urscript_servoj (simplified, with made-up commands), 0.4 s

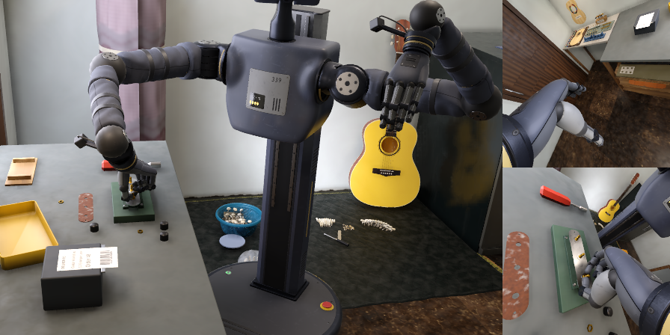R joints 93 25 -109 70 122 -103 -140, 503 -174 38, 0 0 -100, -100 -6 0, 1, tips 18 34 106, 19 57 108, 6 44 72, -10 40 64, -22 40 57. L joints 22 92 26 117 97 -99 29, 374 411 345, 0 0 -100, -100 0 0, 96, tips 15 12 123, 21 -106 124, 4 -106 125, -13 -107 122, -28 -104 102. Torso joints 586. Camera 1607 669 740, -83 -39 -40, -45 89 6
right: servoj([1.6210, 0.4323, -1.9056, 1.2299, 2.1323, -1.7942, -2.4459])
right: rq_move(252)
right: set_thumb([0.018, 0.034, 0.106])
right: set_index([0.019, 0.057, 0.108])
right: set_middle([0.006, 0.044, 0.072])
right: set_ring([-0.010, 0.040, 0.064])
right: set_little([-0.022, 0.040, 0.057])
left: servoj([0.3849, 1.6076, 0.4586, 2.0483, 1.6945, -1.7295, 0.5005])
left: rq_move(0)
left: set_thumb([0.015, 0.012, 0.123])
left: set_index([0.021, -0.106, 0.124])
left: set_middle([0.004, -0.106, 0.125])
left: set_ring([-0.013, -0.107, 0.122])
left: set_little([-0.028, -0.104, 0.102])
set_torso([0.586])

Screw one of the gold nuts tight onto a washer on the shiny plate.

right: servoj([1.5985, 0.6638, -1.8559, 1.3590, 2.3045, -1.4123, -1.7880])
right: rq_move(255)
right: set_thumb([0.018, 0.041, 0.104])
right: set_index([0.020, 0.050, 0.105])
right: set_middle([0.006, 0.044, 0.067])
right: set_ring([-0.009, 0.040, 0.059])
right: set_little([-0.021, 0.040, 0.055])
left: servoj([0.3766, 1.6021, 0.4667, 2.0505, 1.6905, -1.7321, 0.5009])
set_torso([0.587])
